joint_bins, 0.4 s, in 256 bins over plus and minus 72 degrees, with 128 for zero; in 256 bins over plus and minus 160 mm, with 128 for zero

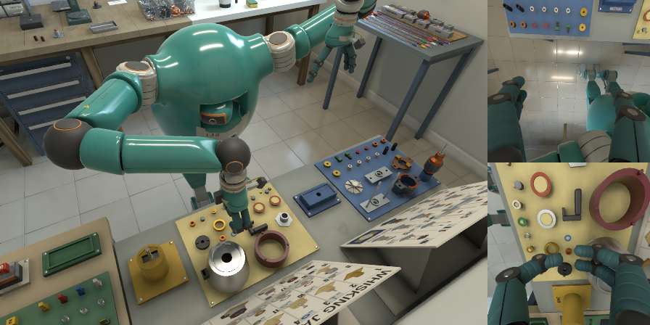R joints 118 62 -84 108 -80 83 -110, 485 -130 78, 0 -1 -100, 100 0 0, 15, tips 0 -16 130, 12 15 131, -12 15 131. L joints 109 116 -36 134 -42 109 -31, 259 314 274, 0 0 -100, 0 -100 0, 126, tips 0 75 145, 12 -74 147, -12 -74 147. Torso joints 387. Base. Camera 849 -295 709, -61 32 -72, 46 89 1

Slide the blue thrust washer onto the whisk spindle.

122 125 121 128 120 119 126 30 128 128 128 128 128 128 128 128 128 128 128 128 128 128 128 128 255 128 128 128 128 128 128 128 128 128 129 128 128 128
